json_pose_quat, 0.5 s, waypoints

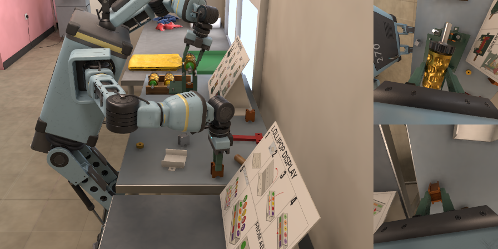R 437 -534 44, -1 1 -100, 1 100 0, 25. L 437 -32 252, -32 5 -94, 93 -16 -33, 50. Base. Camera 141 -1623 762, 15 88 -45, 98 -17 0
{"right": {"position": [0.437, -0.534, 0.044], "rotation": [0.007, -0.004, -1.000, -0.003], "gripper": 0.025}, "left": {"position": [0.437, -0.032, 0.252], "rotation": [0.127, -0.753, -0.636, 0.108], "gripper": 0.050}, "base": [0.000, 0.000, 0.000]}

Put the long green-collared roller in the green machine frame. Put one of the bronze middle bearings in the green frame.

{"right": {"rotation": [0.007, -0.004, -1.000, -0.002], "gripper": 0.016}, "left": {"position": [0.437, -0.031, 0.182], "rotation": [0.201, -0.737, -0.624, 0.168], "gripper": 0.041}}
